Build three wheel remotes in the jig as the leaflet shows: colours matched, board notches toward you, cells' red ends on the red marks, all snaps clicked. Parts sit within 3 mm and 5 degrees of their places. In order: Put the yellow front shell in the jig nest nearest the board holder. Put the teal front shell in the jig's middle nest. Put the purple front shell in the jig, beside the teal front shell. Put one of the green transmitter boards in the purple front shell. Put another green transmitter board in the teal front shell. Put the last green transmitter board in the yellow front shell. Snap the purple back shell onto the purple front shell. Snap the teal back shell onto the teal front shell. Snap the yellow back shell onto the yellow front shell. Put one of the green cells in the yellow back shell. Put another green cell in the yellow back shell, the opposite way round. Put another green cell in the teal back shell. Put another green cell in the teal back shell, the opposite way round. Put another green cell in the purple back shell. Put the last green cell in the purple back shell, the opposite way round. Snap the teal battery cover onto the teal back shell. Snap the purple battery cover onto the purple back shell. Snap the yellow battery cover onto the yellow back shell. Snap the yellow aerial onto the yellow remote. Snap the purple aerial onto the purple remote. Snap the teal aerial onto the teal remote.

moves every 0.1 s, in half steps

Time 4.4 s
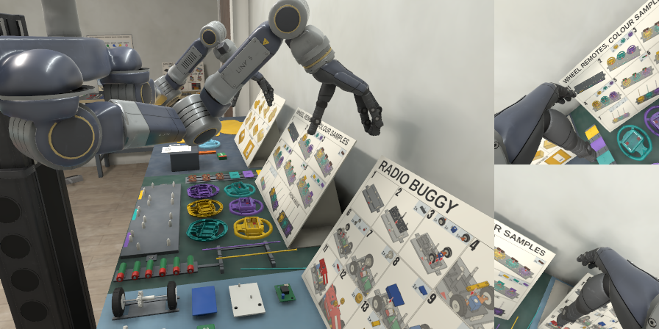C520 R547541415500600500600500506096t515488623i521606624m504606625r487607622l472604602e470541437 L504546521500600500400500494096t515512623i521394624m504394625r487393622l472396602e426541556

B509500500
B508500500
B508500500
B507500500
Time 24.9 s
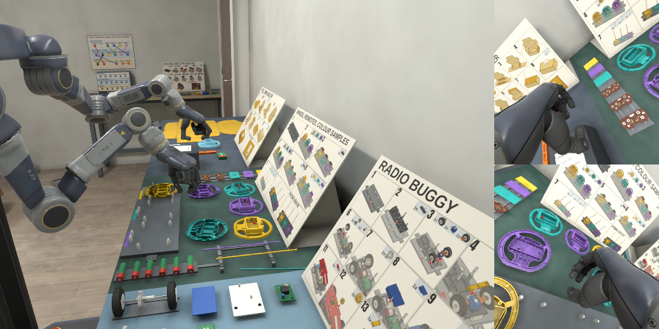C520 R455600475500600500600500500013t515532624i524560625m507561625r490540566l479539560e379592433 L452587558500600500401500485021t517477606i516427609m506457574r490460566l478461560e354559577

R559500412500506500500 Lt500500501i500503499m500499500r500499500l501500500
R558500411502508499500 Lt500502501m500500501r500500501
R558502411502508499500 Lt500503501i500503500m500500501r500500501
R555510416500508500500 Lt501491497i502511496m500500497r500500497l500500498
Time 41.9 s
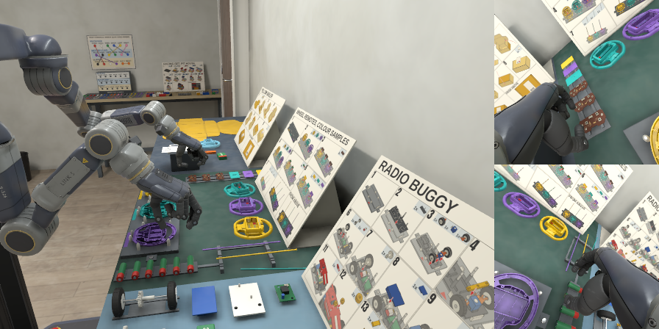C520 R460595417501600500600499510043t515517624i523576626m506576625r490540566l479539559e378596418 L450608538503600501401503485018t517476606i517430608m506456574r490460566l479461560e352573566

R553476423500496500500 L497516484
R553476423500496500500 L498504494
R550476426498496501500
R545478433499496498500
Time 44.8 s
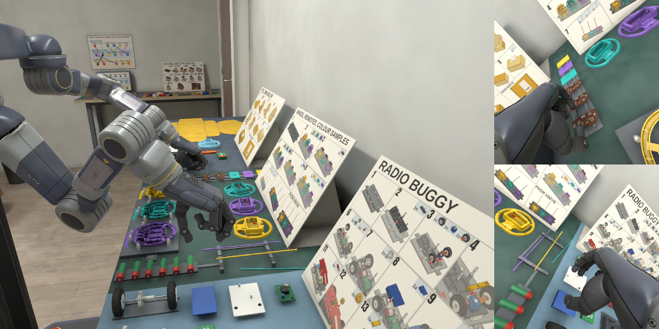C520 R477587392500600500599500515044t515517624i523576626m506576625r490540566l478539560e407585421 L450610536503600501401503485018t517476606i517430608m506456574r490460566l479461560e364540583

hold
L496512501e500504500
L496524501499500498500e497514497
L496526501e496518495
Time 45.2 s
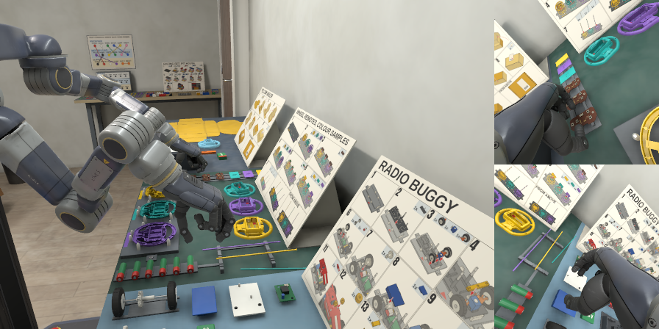C520 R477587392500600500599500515044t515517624i523576626m506576625r490540566l478539560e407585421 L449613537503600500401503485018t517476606i517430608m506456574r490460566l479461560e364541583

L497520500
L496518498
L497516500
L499510498
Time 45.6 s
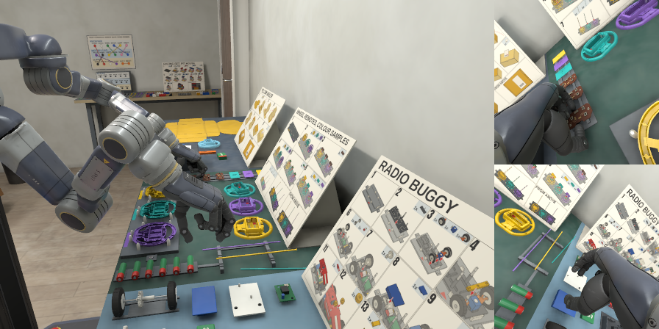C520 R477587392500600500599500515044t515517624i523576626m506576625r490540566l478539560e407585421 L449617537504600500401504485018t517476606i517430608m506456574r490460566l479461560e363544582

hold
hold
Lt500496500i500504500
Li501505500
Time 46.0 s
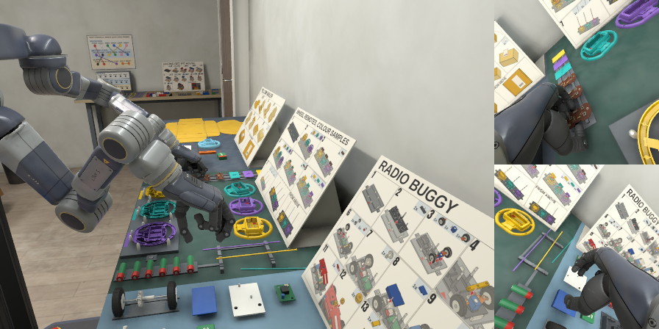C520 R477587392500600500599500515044t515517624i523576626m506576625r490540566l478539560e407585421 L449618537504600500401504485017t517476606i517431608m506456574r490460566l479461560e363545582

Lt501496500i501505500
Li501505500
Lt500501500i500502499
Lt500498499i501504498m500500498r500500498l500500498
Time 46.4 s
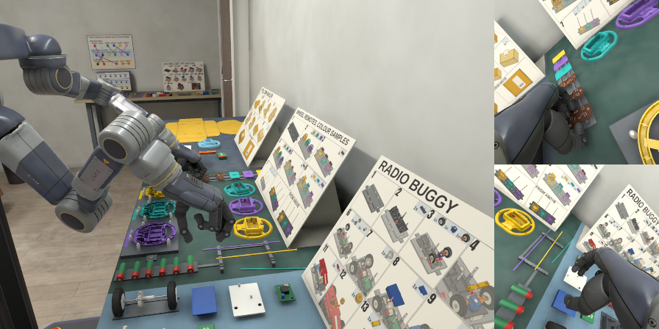C520 R477587392500600500599500515044t515517624i523576626m506576625r490540566l478539560e407585421 L449618537504600500401504485013t518474607i518434608m506456574r490460566l479461560e363545582

Lt500494498i501506497m500500497r500500497
Lt500496498i501504498m500500497r500500497l501500497
Lt500495499i500505499m500500497r500500497
Lt500495498m500500497r500500497l501499498
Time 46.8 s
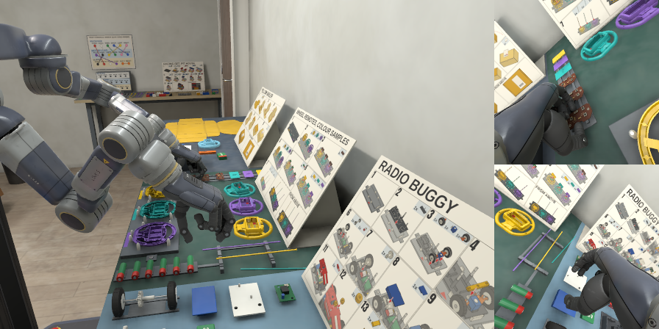C520 R477587392500600500599500515044t515517624i523576626m506576625r490540566l478539560e407585421 L449618537504600500401504485012t517473606i518434607m506456571r490460563l479461557e363545582

Lt500494498i501506498m500500497r500500497l500500498
hold
Li501507498m500500497r500499497l500500498
L497498500
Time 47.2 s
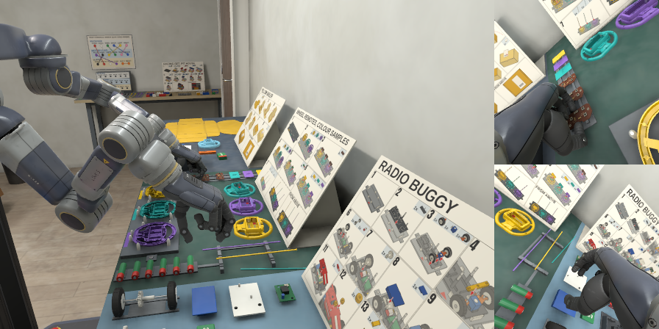C520 R477587392500600500599500515044t515517624i523576626m506576625r490540566l478539560e407585421 L449618537504600500401504485012t517472606i518434608m506456567r490460560l479461554e363545582

L497480500
L497456500m500499498r499499499l500499499
L499432498e509450511
L499420498t500494498i501508496m500499498r500499498l500499498e508440512
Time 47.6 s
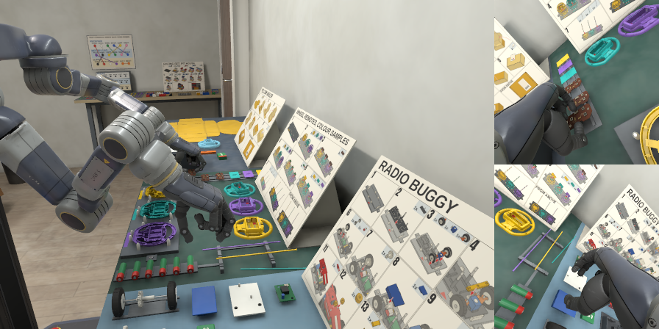C520 R477587392500600500599500515044t515517624i523576626m506576625r490540566l478539560e407585421 L449609537504600500401504485012t517472606i517434609m506455564r490459558l478459553e363539583

L499418498e506442508
L499424498e502448506
L499442498m500500499r499499499l500499499e501458504
L497460500
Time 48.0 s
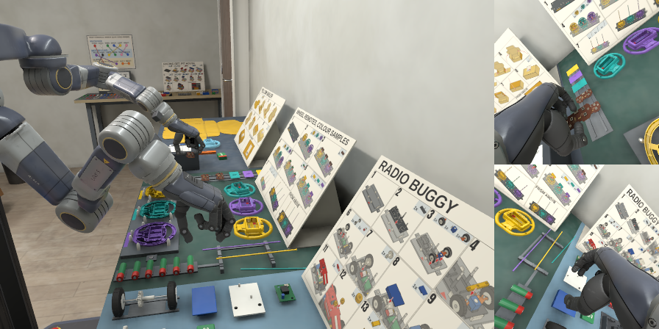C520 R477587392500600500599500515044t515517624i523576626m506576625r490540566l478539560e407585421 L449594537504600500401504485012t517472606i517434609m506455563r490458556l478459551e363527585

L497478500
hold
L499498498
hold
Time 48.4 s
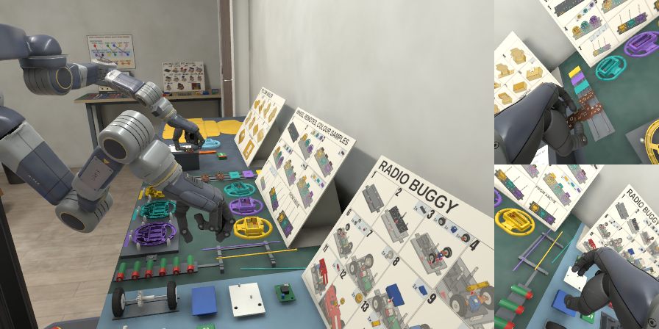C520 R477587392500600500599500515044t515517624i523576626m506576625r490540566l478539560e407585421 L449591537504600500401504485012t517472606i517434609m506455563r489457556l478458551e363525585

hold
L502498496
L505496490
L511492482502504499500
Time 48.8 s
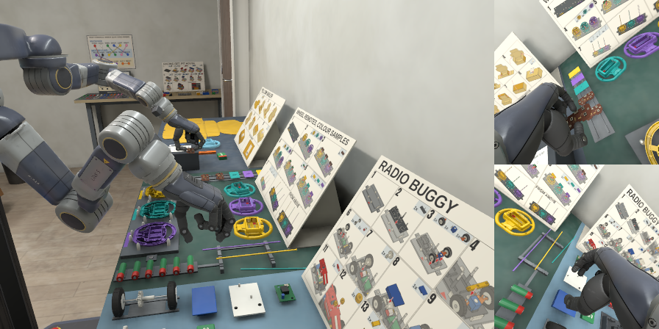C520 R477587392500600500599500515044t515517624i523576626m506576625r490540566l478539560e407585421 L450591536504600500401504485012t517472606i517434609m506455563r489457556l478458551e364525585

L520488475502506499500e533506493
Re503498503 L528484465500506500500e542514491
L535480455500508500500e549518487
L538476446500510497500e558518479
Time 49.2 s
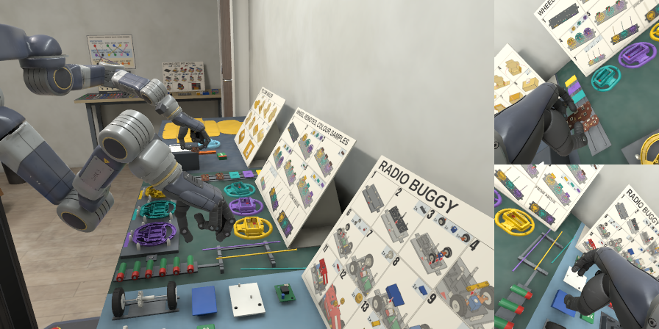C520 R477587392500600500599500515044t515517624i523576626m506576625r490540566l478539560e407585422 L456587529504600500401504490012t517472606i517434609m506455563r489457556l478458551e373528583

L540474437500510497500e566518475
L541470428500510497500e572520467
L542468420500508497500e577528458
L538466412500508497500e579532448
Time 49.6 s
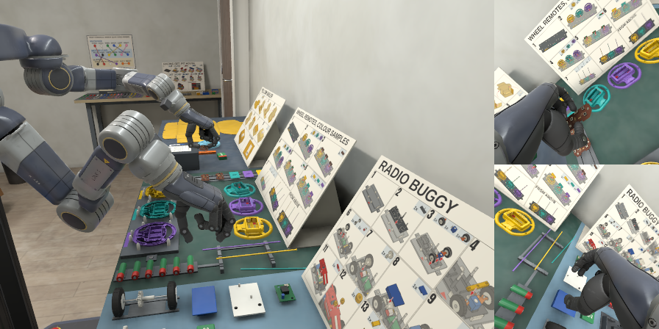C520 R477587392500600500599500515044t515517624i523576626m506576625r490540566l478539560e407585422 L466581514506600500400506497012t517472606i517435609m506455563r489457556l478458551e388532576

L533466406500508497500e578534441
L528464403500506497500e578540428
L522466400500504497500e575544418
L514470399500502497500e567544412
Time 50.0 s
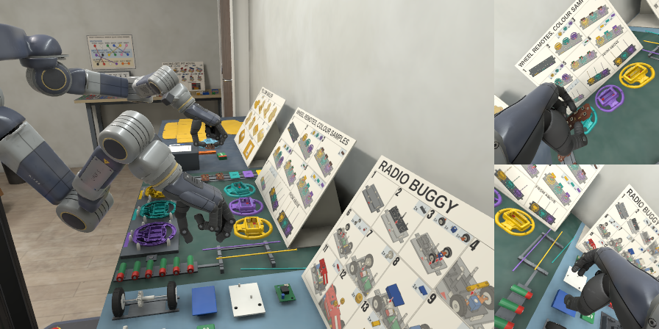C520 R477587392500600500599500515044t515517624i523576626m506576625r490540566l478539560e407585422 L472574493507600500400507502012t517472606i517435609m506455563r489457556l478458551e404541561

L506476400e557546407
L498480402500498497500e548548399
L489488404499496496500e535552396
L480496406499496496500e523552394
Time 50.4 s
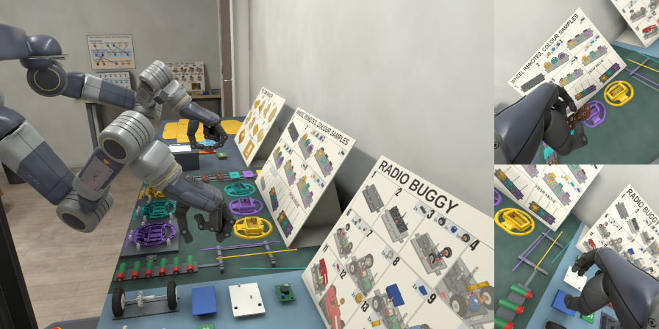C520 R477587392500600500599500515044t515517624i523576626m506576625r490540566l478539560e407585422 L473570471509600500400509501012t517472606i517435609m506455563r489457556l478458551e415551540

L472504411500494497500e510554394
L462512419502492496500e497554398
L455524426502492496500e483556406
L447532432500492497500e471558414
